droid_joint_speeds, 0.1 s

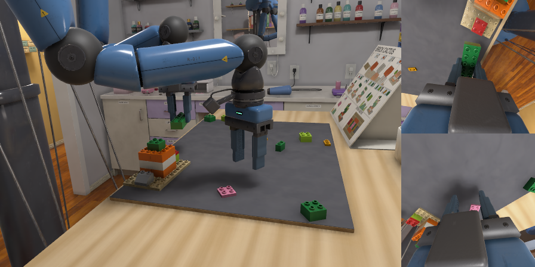R joints -24 15 79 1 -94 -24, 475 -33 63, 0 0 -100, 74 -67 0, 50. L joints -22 -18 124 -1 -107 -68, 288 128 116, 1 1 -100, -100 0 -1, 30. Torso joints 832. Base. Camera 497 -671 321, -18 94 -29, 98 18 -5

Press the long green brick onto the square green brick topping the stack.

[0.41, 0.36, -0.58, 0.00, 0.25, 0.17, 0.47, -0.88, 0.23, -0.07, 0.01, -0.15, 0.50, 1.00, 0.000, 0.000, 0.000, 0.00]
